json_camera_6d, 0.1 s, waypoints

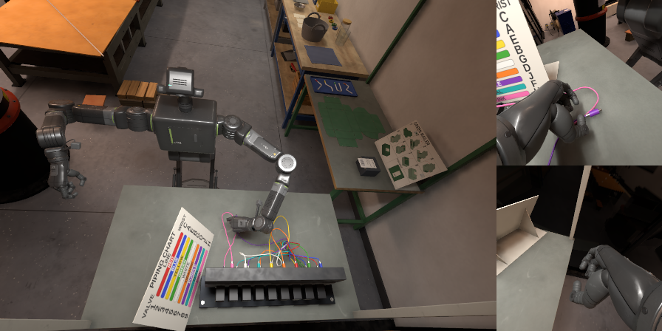R -667 100 905, 21 60 77, -14 80 -58, 15, tips 17 26 106, 17 68 108, 7 43 74, -10 40 66, -22 39 60. L -62 293 1215, -15 22 96, 99 7 14, 12, tips 17 -27 106, 18 -66 108, 6 -43 74, -10 -41 66, -21 -39 60. Base. Camera 2057, 15 -56 -81
{"right": {"position": [-0.667, 0.100, 0.905], "rotation": [0.967, -0.013, -0.255, -0.143, 0.800, -0.583], "gripper": 0.015, "thumb": [0.017, 0.026, 0.106], "index": [0.017, 0.068, 0.108], "middle": [0.007, 0.043, 0.074], "ring": [-0.010, 0.040, 0.066], "little": [-0.022, 0.039, 0.060]}, "left": {"position": [-0.062, 0.293, 1.215], "rotation": [0.040, -0.972, 0.232, 0.988, 0.073, 0.137], "gripper": 0.012, "thumb": [0.017, -0.027, 0.106], "index": [0.018, -0.066, 0.108], "middle": [0.006, -0.043, 0.074], "ring": [-0.010, -0.041, 0.066], "little": [-0.021, -0.039, 0.060]}, "base": [0.000, 0.000, 0.000]}

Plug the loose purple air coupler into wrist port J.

{"right": {"position": [-0.666, 0.099, 0.905], "rotation": [0.966, -0.010, -0.258, -0.148, 0.796, -0.587], "gripper": 0.015, "thumb": [0.017, 0.026, 0.106], "index": [0.017, 0.069, 0.108], "middle": [0.007, 0.044, 0.073], "ring": [-0.010, 0.041, 0.065], "little": [-0.021, 0.039, 0.060]}, "left": {"position": [-0.058, 0.277, 1.244], "rotation": [0.035, -0.972, 0.234, 0.988, 0.069, 0.136], "gripper": 0.012, "thumb": [0.017, -0.027, 0.106], "index": [0.018, -0.066, 0.108], "middle": [0.006, -0.043, 0.075], "ring": [-0.010, -0.041, 0.066], "little": [-0.021, -0.038, 0.059]}, "base": [0.000, 0.000, -0.001]}
